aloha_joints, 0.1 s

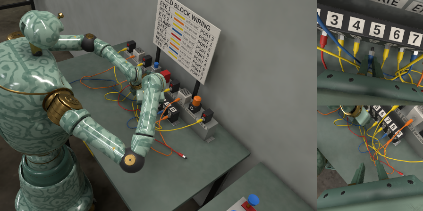R joints 59 68 -20 121 148 -133 33, 415 -318 1073, 17 29 -94, 89 -46 1, 32. L joints 96 -12 -99 65 99 -93 108, 537 -122 901, 33 1 -94, -1 -100 -1, 13. Torso joints 287. Base. Camera -129 -950 1937, 49 50 -71, 79 -60 12
[1.674, -0.215, -1.728, 1.131, 1.723, -1.626, 1.886, 0.12, 1.038, 1.190, -0.355, 2.115, 2.584, -2.314, 0.584, 0.29, 0.287, 0.000, 0.000, 0.000]

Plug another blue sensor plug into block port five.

[1.665, -0.213, -1.732, 1.129, 1.715, -1.619, 1.881, 0.00, 1.036, 1.190, -0.354, 2.115, 2.583, -2.313, 0.583, 0.29, 0.287, 0.000, 0.000, 0.000]
